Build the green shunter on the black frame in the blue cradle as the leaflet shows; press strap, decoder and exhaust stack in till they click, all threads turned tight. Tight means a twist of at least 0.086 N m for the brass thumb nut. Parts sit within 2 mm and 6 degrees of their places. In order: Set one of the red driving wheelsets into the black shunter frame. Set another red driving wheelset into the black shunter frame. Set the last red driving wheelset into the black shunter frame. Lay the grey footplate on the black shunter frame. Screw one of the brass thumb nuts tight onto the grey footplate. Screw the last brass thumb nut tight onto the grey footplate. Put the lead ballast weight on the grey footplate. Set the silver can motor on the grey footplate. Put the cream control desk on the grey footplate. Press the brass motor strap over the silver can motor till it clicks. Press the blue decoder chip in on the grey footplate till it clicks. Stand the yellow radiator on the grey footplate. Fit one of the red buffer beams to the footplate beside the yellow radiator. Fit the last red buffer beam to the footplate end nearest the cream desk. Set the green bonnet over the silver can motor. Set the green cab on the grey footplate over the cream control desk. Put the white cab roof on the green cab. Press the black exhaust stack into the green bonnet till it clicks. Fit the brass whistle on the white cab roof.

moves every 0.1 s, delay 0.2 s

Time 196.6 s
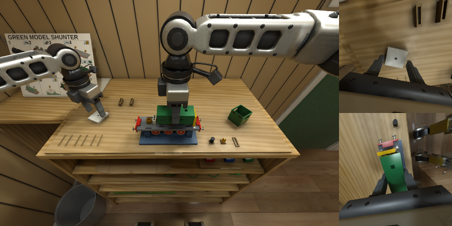C545 R506570315500600500503500400040e577517302 L429591337500600500592500460061e389536277 E500545

R500480501
R501491501
R501499502
R501501501
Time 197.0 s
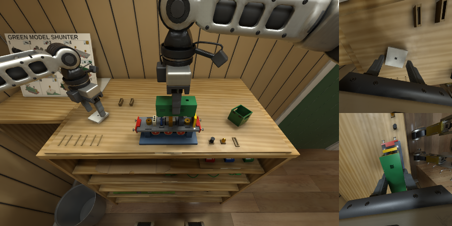C545 R506562316500600500503500400040e576513302 L429591337500600500592500460061e389535277 E500545

hold
hold
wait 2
R499505500501500499500
R499511500
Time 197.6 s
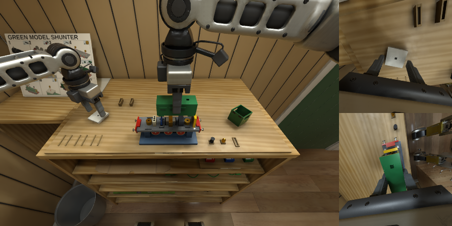C545 R506562316500600500503500400040e576514302 L429591337500600500592500460061e389536277 E500545

R499515500501501499500
R500517500
R500519500500500500500
R500519500
